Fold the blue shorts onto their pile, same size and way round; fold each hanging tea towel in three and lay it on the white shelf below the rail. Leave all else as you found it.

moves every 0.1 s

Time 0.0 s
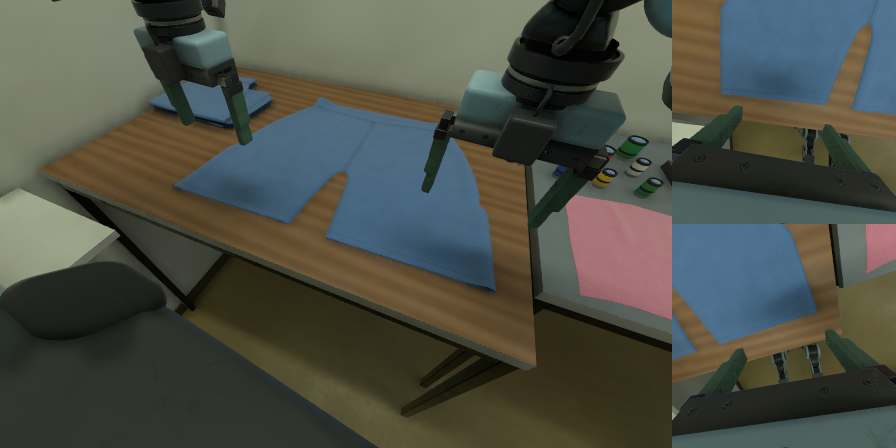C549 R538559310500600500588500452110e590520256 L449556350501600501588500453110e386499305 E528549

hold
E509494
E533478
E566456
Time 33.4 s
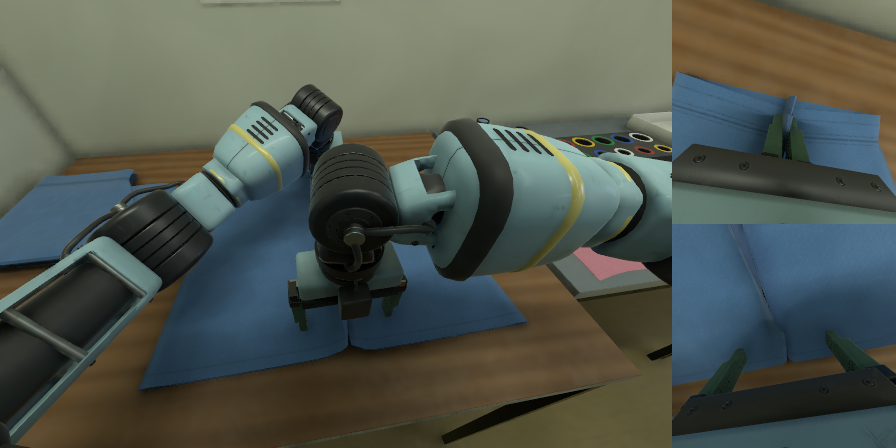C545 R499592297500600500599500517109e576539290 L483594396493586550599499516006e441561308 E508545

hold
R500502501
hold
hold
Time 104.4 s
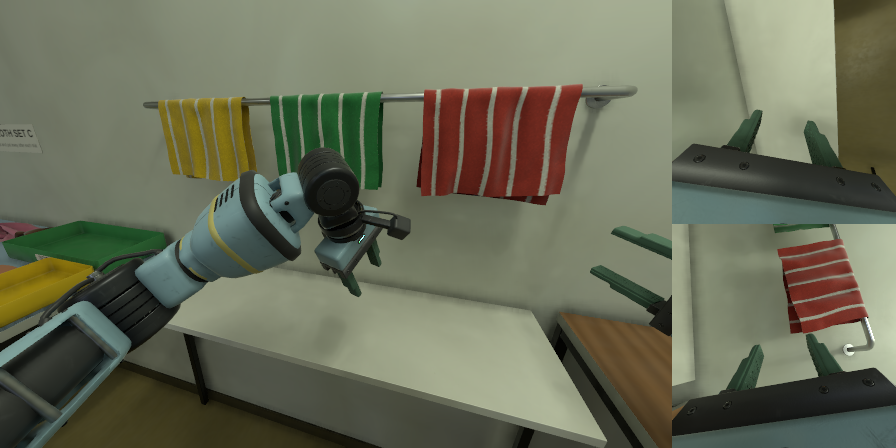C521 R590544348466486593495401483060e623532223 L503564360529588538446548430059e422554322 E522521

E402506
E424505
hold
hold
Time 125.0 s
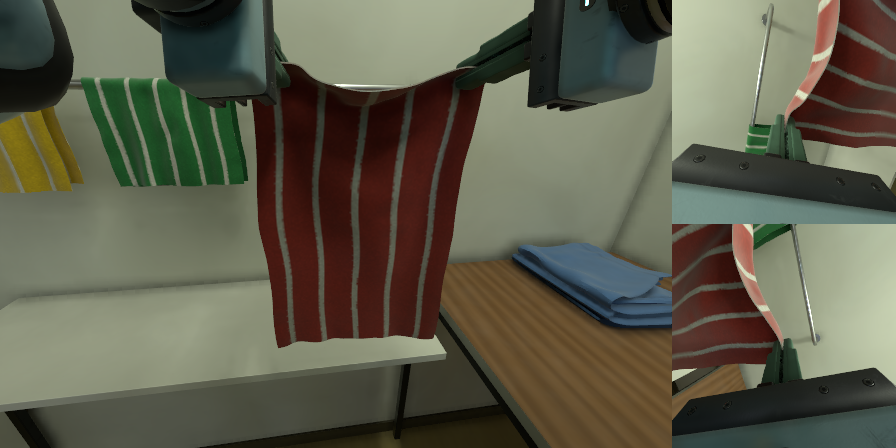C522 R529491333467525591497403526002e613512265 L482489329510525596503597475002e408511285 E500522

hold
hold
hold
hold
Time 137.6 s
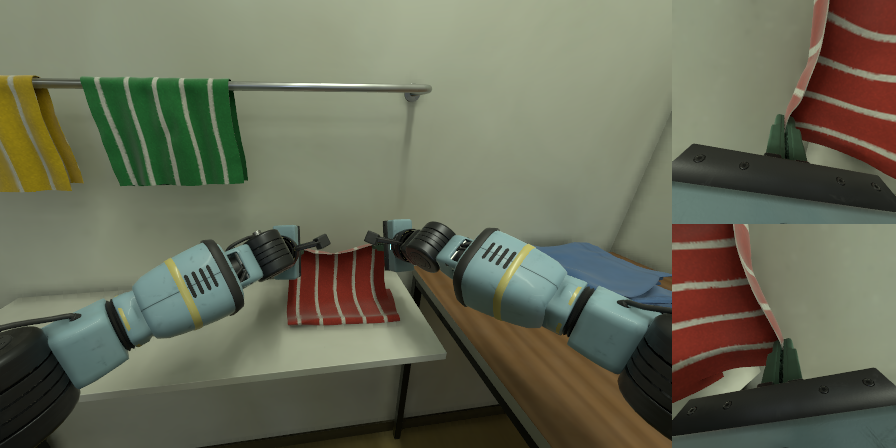C522 R521577408468541585495409542002e580555295 L472576404511541590505591458002e416559296 E500522

hold
hold
R501502501499501500500 L501502501
R502505502498501499500 L502505503499501499500
R502510503498502499500 L503508505498502499500
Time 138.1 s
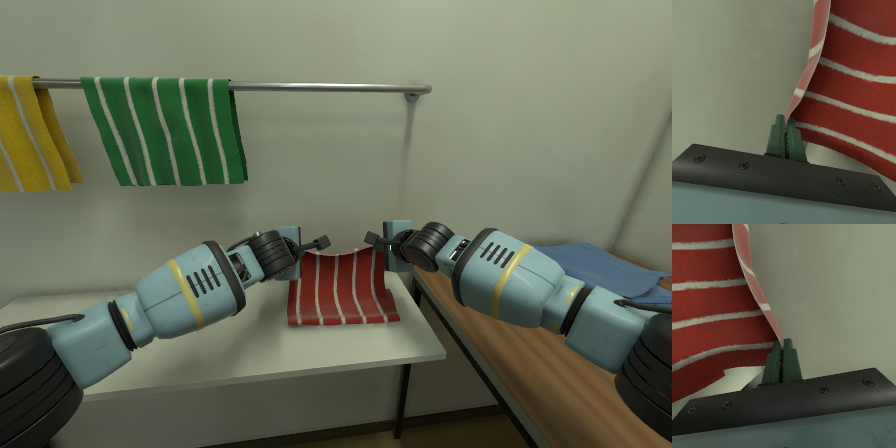C522 R522579408469542585495410543002e579555295 L473577405512542590505590457002e417560296 E500522

R503512503498502499500 L503510507498502499500
R504513503497502498500 L503511506497502499500
R503513502497502498500 L502512503497502499500
R501512499497501499500 L502511500497501499500
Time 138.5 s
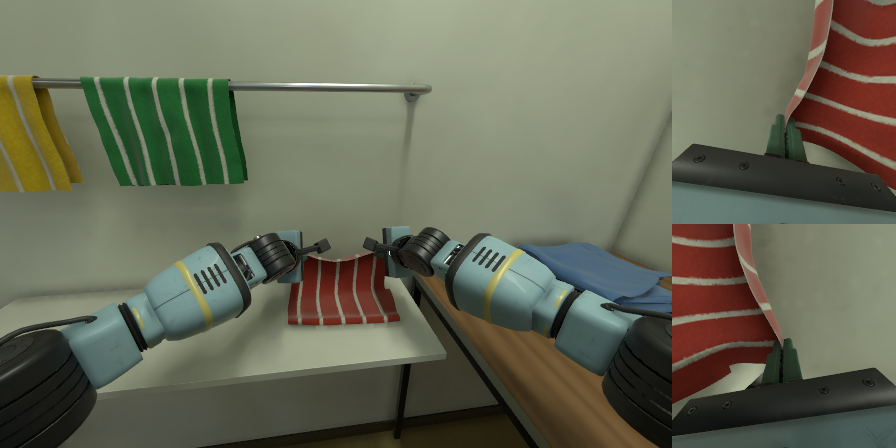C522 R523585409473547584495412547002e576556296 L474582407515546588505588453002e420561297 E500522

R501511496497500500500 L501511497497500499500
R502511493497500500500 L501510493497500499500
R501511490497500500500 L500511489496500500500
R500511487496500499500 L500512487496500500500
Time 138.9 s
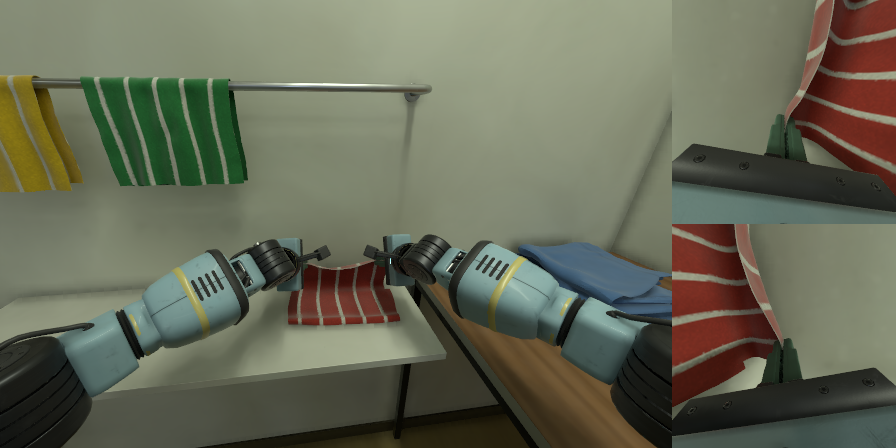C522 R523589406473550582494414551002e578558295 L475587403516550585506586449002e419563296 E500522

R501511486496500499500 L501511486497500500500e490503497
R501511485496500500500 L501511485497500500500e490501498
R501511485497500500500 L501510484496500500500
R501510485497499500500 L501510485496500499500
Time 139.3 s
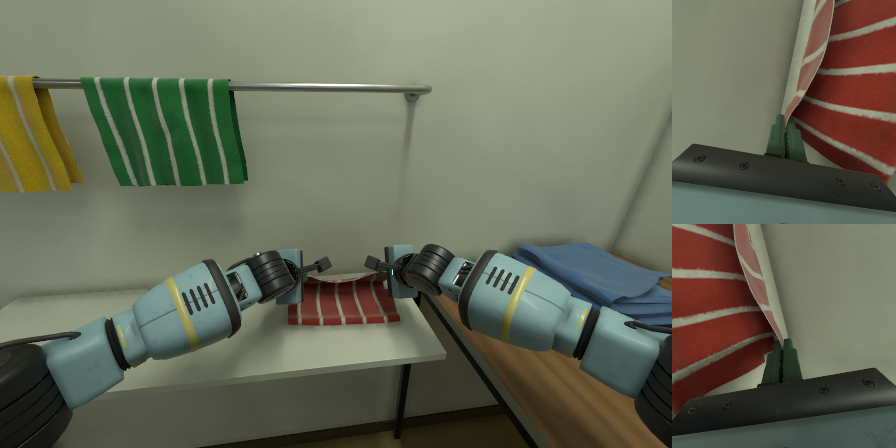C522 R524594399473554579494417555002e584560294 L475592397516554583506583445002e414564295 E500522

R501509486497499500500 L501509486497500499500
R500509487497500500500 L501509486497500500500
R500509487497500499500e508499497 L500509487497500500500
R501508486497500499500 L501509486497500500500
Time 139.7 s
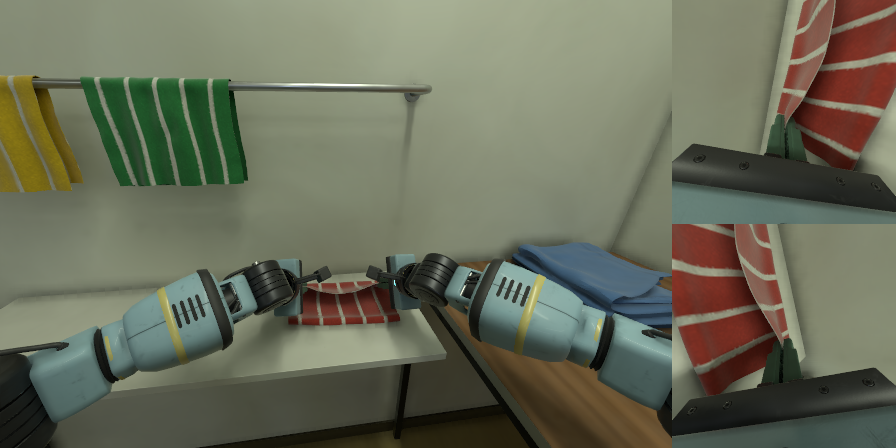C522 R524598393473558577493419558002e588560292 L475596391516557580507581441002e411566294 E500522

R501508485497500500500 L501508485497500500500
R501509485497500500500 L501508485497500500500
R500509485497500500500 L500509485
R501508486 L501508486498500499500
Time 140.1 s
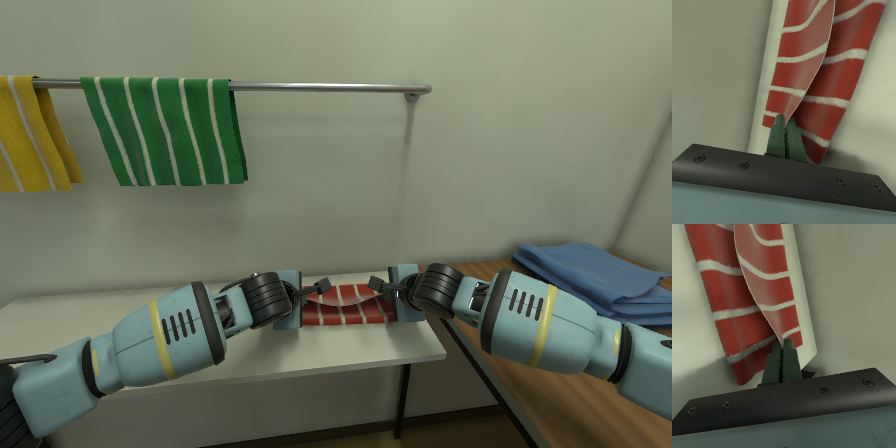C522 R524602386473561575493422562002e592562290 L476599384516560578507579439002e407568292 E500522

R501507487498500499500 L501507487497500499500
R501506489498500499500 L501506488
R500505490498500500500 L500505490499500500500
R500504493 L500504493499500500500
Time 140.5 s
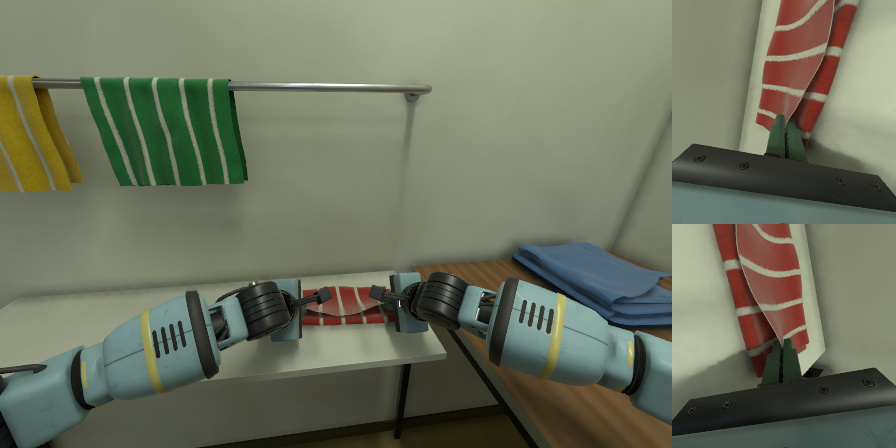C522 R525604382474563573493423563002e595563288 L476602379517562577507577437002e405570291 E500522

R500502496499500500500 L500502496499500500500
R500501498
hold
R500500500
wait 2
R501500498 L501500497
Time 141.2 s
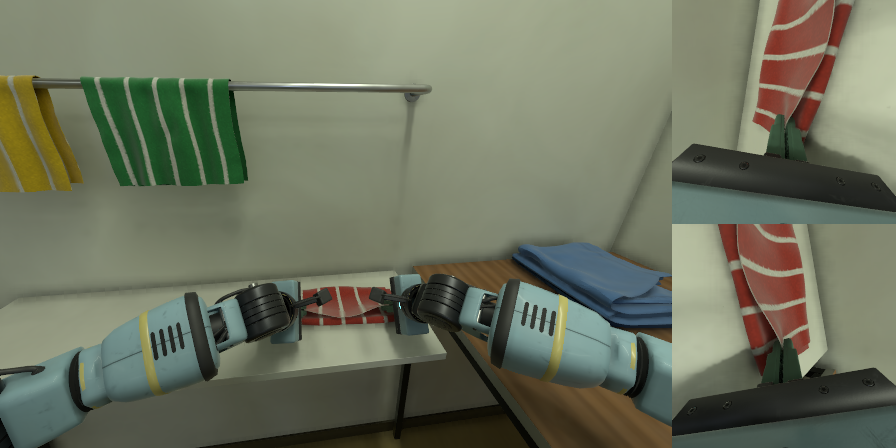C522 R525604381474563573493423564002e596563288 L476602379517562577507577436002e404570291 E500522

R501500495 L501499495
R501499494 L501499494
R501499495 L501500495
R501500497 L501500497
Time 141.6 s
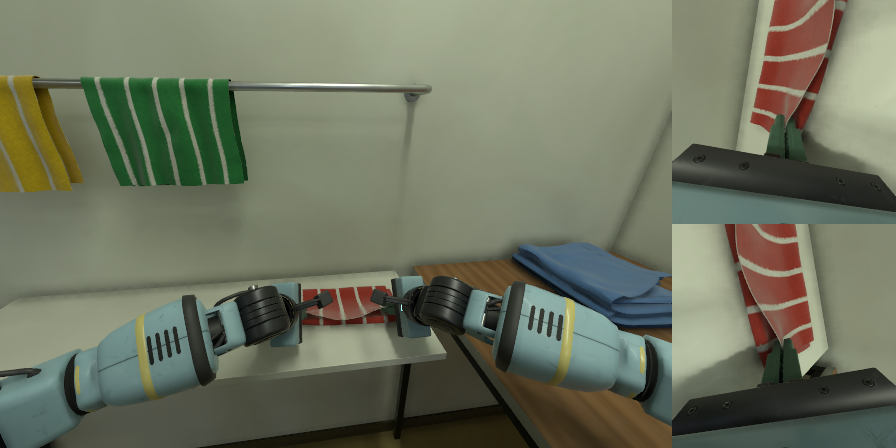C522 R525604379474563573493423564002e597563287 L476602376517562577507577436002e404570291 E500522

hold
hold
hold
R500499500500500500514 L500499501500500500514
R500498501500500500522 L500498501500500500522
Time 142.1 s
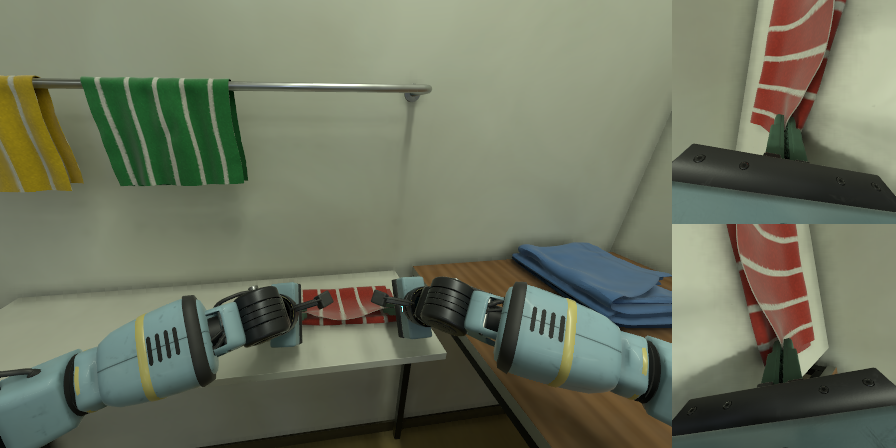C522 R525604378474563573493423564003e597563287 L476602376517562577507577436009e404570291 E500522

R499497502 L500497501
R499497502 L500497502
R500497501 L500498501
R500498499 L500499499
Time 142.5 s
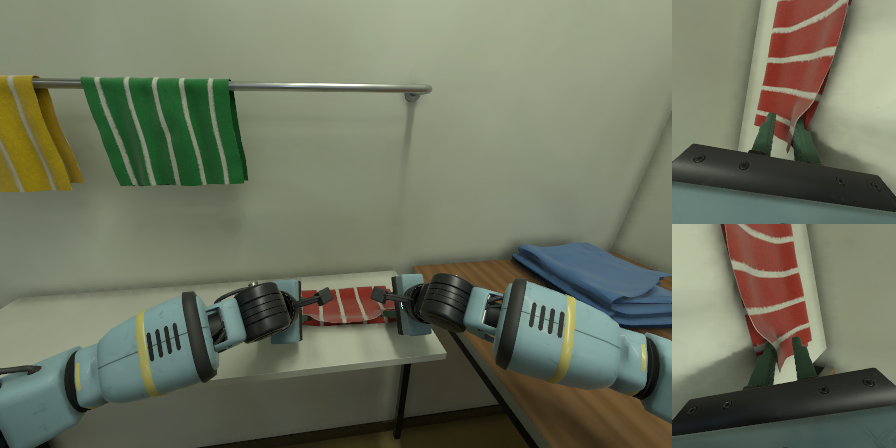C522 R525603379474563573493423564024e597562287 L476601377517562577507577436024e404570291 E500522

R500498497 L500498497
R501498495 L500497496
R501496493501500500500 L501496493e496495499
R502495491 L501495491501500500500
